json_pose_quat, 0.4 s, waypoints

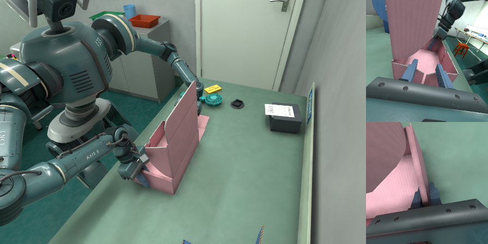R 373 -148 33, 36 1 -93, 5 -100 0, 15. L 379 113 87, 4 -98 -19, -100 -4 -1, 47. Base. Camera 700 -461 676, -35 66 -66, 90 42 -6
{"right": {"position": [0.373, -0.148, 0.033], "rotation": [0.002, -0.983, -0.024, -0.181], "gripper": 0.015}, "left": {"position": [0.379, 0.113, 0.087], "rotation": [0.438, 0.553, -0.536, 0.463], "gripper": 0.047}, "base": [0.000, 0.000, 0.000]}

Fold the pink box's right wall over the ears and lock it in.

{"right": {"position": [0.373, -0.148, 0.023], "rotation": [0.002, -0.983, -0.024, -0.180]}, "left": {"position": [0.378, 0.114, 0.078], "rotation": [0.435, 0.562, -0.539, 0.453]}}
